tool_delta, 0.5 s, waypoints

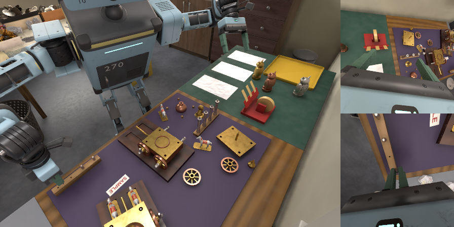R -379 553 271, 0 100 -1, 77 0 -64, 9. L 264 352 731, 18 75 -64, -87 -18 -46, 110. Base. Camera 1399, -2 70 71, 100 3 0

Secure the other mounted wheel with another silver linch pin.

R652630472500500501491 L500500500 B500500500
